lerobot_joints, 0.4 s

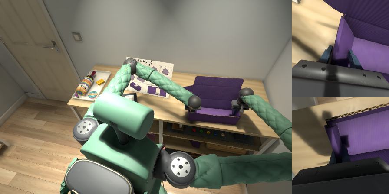R joints 99 69 -109 103 -90 79 -162, 735 -508 869, 0 0 -100, -25 97 0, 9. L joints 95 7 -103 110 -116 88 121, 648 -197 888, 46 8 -89, 26 -97 4, 50. Torso joints 610. Base. Camera -185 -260 1902, 60 32 -74, 40 -91 -7
{"right_j1.pos": 98.9, "right_j2.pos": 69.3, "right_j3.pos": -109.1, "right_j4.pos": 102.5, "right_j5.pos": -89.9, "right_j6.pos": 78.6, "right_j7.pos": -161.6, "right_grip.pos": 8, "left_j1.pos": 94.7, "left_j2.pos": 7.0, "left_j3.pos": -103.3, "left_j4.pos": 109.9, "left_j5.pos": -115.9, "left_j6.pos": 88.0, "left_j7.pos": 121.4, "left_grip.pos": 46, "t1.pos": 609.7, "forward.pos": 0.0, "left.pos": 0.0, "turn_left.pos": 0.0}

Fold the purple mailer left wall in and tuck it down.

{"right_j1.pos": 98.8, "right_j2.pos": 69.3, "right_j3.pos": -109.1, "right_j4.pos": 102.5, "right_j5.pos": -89.9, "right_j6.pos": 78.5, "right_j7.pos": -161.8, "right_grip.pos": 6, "left_j1.pos": 92.9, "left_j2.pos": 6.3, "left_j3.pos": -102.2, "left_j4.pos": 103.1, "left_j5.pos": -102.8, "left_j6.pos": 91.2, "left_j7.pos": 110.8, "left_grip.pos": 30, "t1.pos": 609.5, "forward.pos": 0.0, "left.pos": -0.1, "turn_left.pos": 0.0}
